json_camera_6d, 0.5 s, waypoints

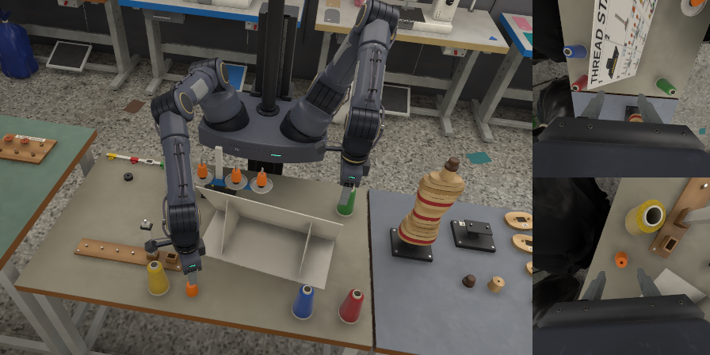R -211 258 1130, -6 71 70, -37 -67 64, 57. L 209 37 1101, -6 71 70, 15 -69 71, 60. Base. Camera 1099, 6 -71 -70
{"right": {"position": [-0.211, 0.258, 1.130], "rotation": [-0.928, 0.218, -0.301, -0.367, -0.671, 0.644], "gripper": 0.057}, "left": {"position": [0.209, 0.037, 1.101], "rotation": [-0.987, -0.144, 0.063, 0.146, -0.688, 0.711], "gripper": 0.060}, "base": [0.000, 0.000, 0.000]}

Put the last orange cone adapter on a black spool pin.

{"right": {"position": [-0.217, 0.318, 1.191], "rotation": [-0.929, 0.215, -0.301, -0.365, -0.668, 0.648], "gripper": 0.057}, "left": {"position": [0.209, 0.036, 1.101], "rotation": [-0.987, -0.144, 0.063, 0.146, -0.688, 0.710], "gripper": 0.060}, "base": [0.000, 0.000, 0.000]}
